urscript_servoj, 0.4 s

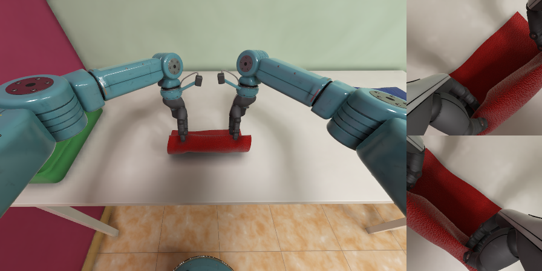R joints 89 16 -80 57 93 -101 45, 510 -104 884, -82 9 -57, 57 0 -82, 3, tips 16 40 123, 21 57 124, 4 58 123. L joints 95 10 -94 53 104 -93 46, 508 67 878, -82 -9 -56, -57 0 82, 10, tips 17 -36 124, 21 -61 125, 4 -60 124. Torso joints 243. Base. Head 0 50. Camera 172 0 1292, 64 0 -77, 0 -100 0
servoj([1.5591, 0.2764, -1.3992, 0.9951, 1.6151, -1.7587, 0.7903]) # right
rq_move(248) # right
set_thumb([0.016, 0.040, 0.123]) # right
set_index([0.021, 0.057, 0.124]) # right
set_middle([0.004, 0.058, 0.123]) # right
servoj([1.6581, 0.1802, -1.6415, 0.9229, 1.8212, -1.6300, 0.8050]) # left
rq_move(228) # left
set_thumb([0.017, -0.036, 0.124]) # left
set_index([0.021, -0.061, 0.125]) # left
set_middle([0.004, -0.060, 0.124]) # left
set_torso([0.243])
set_base([0.000, 0.000, 0.0000])
set_head([-0.0017, 0.8723])

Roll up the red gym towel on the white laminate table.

servoj([1.5553, 0.2502, -1.3951, 0.9422, 1.6498, -1.8227, 0.7721]) # right
rq_move(255) # right
set_thumb([0.017, 0.050, 0.119]) # right
set_index([0.020, 0.051, 0.122]) # right
set_middle([0.004, 0.057, 0.123]) # right
servoj([1.6464, 0.1521, -1.6304, 0.8560, 1.8580, -1.6996, 0.7762]) # left
rq_move(255) # left
set_thumb([0.017, -0.049, 0.119]) # left
set_index([0.021, -0.052, 0.122]) # left
set_middle([0.004, -0.058, 0.124]) # left
